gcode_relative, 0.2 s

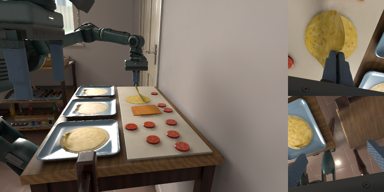R 384 -290 232, -1 0 -100, 0 -100 0, 110. L 550 263 92, 0 0 -100, -99 -14 0, 3. Base. Camera 546 -599 310, 5 95 -31, 100 -4 3

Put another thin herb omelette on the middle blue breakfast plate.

T2 G91 G1 X3.3 Y0.9 Z33.9 A-0.1 B0.1 C0.0 S0.0
